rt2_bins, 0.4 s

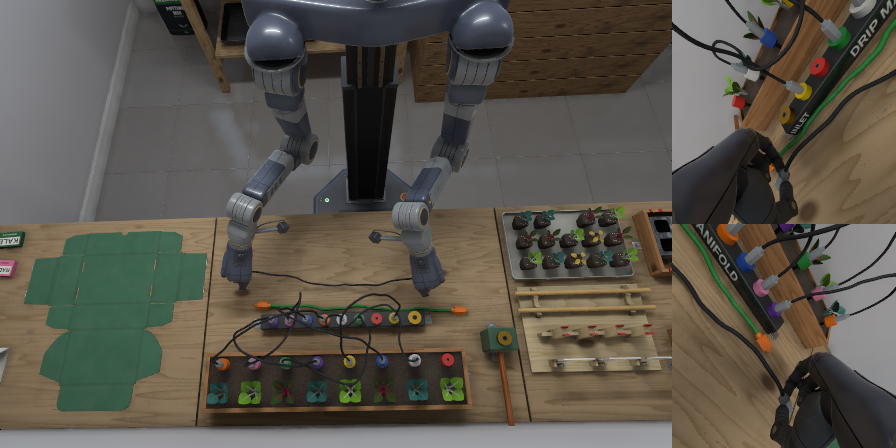R 439 -379 57, -6 -38 -93, 100 3 -8, 3, tips 18 34 106, 19 59 108, 7 45 63, -10 43 55, -22 42 51. L 470 133 57, -7 37 -93, -100 0 8, 3, tips 18 -33 106, 19 -58 108, 6 -45 63, -10 -43 56, -22 -42 51. Base. Camera 734 -60 1143, -37 -4 -93, 2 100 -5

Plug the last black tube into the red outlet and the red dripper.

0 129 145 130 146 122 112 255 128 128 128 128 128 128 128 128 128 128 128 128 128 128 128 129 131 134 109 125 129 255 128 128 128 128 128 128 128 128 128 128 128 128 128 128 128 128 128 128
